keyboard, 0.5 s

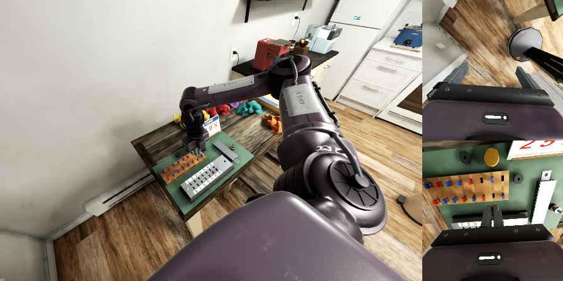R -63 562 427, 0 100 0, 76 0 65, 4. L -480 293 44, 0 100 0, 99 0 -11, 110. Base. Head -42 48. Camera 659, 0 74 67, 100 0 0

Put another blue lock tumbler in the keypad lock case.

R> d46 r6 s78 x4 L> d1
